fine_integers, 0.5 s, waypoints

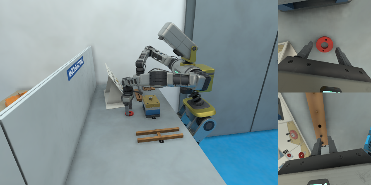R 347 -194 83, 0 0 -100, -100 -9 0, 22. L 468 68 30, 0 0 -100, 34 94 0, 76. Base. Camera 524 1054 568, -12 -92 -38, -99 14 -3
34735,-19362,8339,23213,-21145,79,2175,46798,6779,2969,-5453,-30931,32,7597,0,0,0

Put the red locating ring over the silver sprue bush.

34726,-19360,8355,23214,-21142,78,2175,46709,6824,1332,-5457,-30926,33,3597,-23,-1,1
